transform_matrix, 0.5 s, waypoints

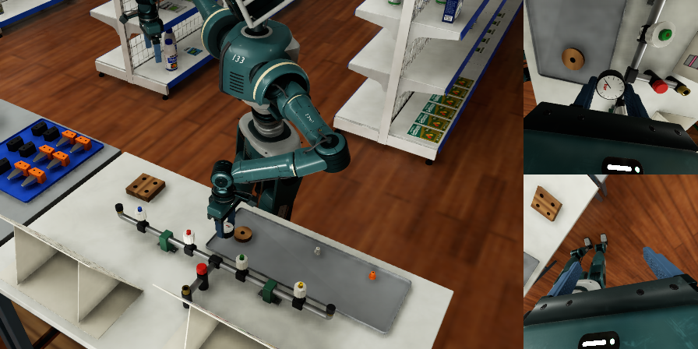R 300 -296 1226, 0 0 -100, 0 -100 0, 110. L 323 405 985, -1 0 -100, 83 56 -1, 49. Base. Camera 721 1441 2127, -34 -68 -65, -90 44 1
right matrix: 1.000 -0.001 -0.005 0.300 -0.001 -1.000 -0.003 -0.296 -0.005 0.003 -1.000 1.226; gripper: 0.110
left matrix: -0.562 0.827 -0.007 0.323 0.827 0.562 -0.004 0.405 0.000 -0.008 -1.000 0.985; gripper: 0.049
base: 0.000 0.000 0.000

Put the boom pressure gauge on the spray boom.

left matrix: -0.563 0.827 -0.004 0.420 0.827 0.563 -0.001 0.483 0.001 -0.004 -1.000 0.999; gripper: 0.038
